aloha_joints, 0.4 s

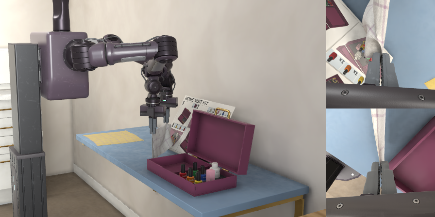R joints 97 29 -113 106 -70 1 121, 433 -99 156, 0 0 -100, 71 -71 0, 3. L joints 97 4 -123 56 -65 23 10, 603 71 157, 0 0 -100, -71 71 0, 3. Torso joints 813. Base. Camera -488 -1787 607, 49 85 -18, 87 -50 0
[1.687, 0.070, -2.150, 0.971, -1.141, 0.409, 0.171, 0.02, 1.695, 0.501, -1.967, 1.845, -1.217, 0.012, 2.108, 0.02, 0.813, 0.000, 0.000, 0.000]

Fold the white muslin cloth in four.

[1.662, 0.119, -2.147, 1.029, -1.112, 0.358, 0.182, 0.03, 1.654, 0.464, -1.973, 1.834, -1.199, -0.024, 2.134, 0.04, 0.813, 0.000, 0.000, 0.000]
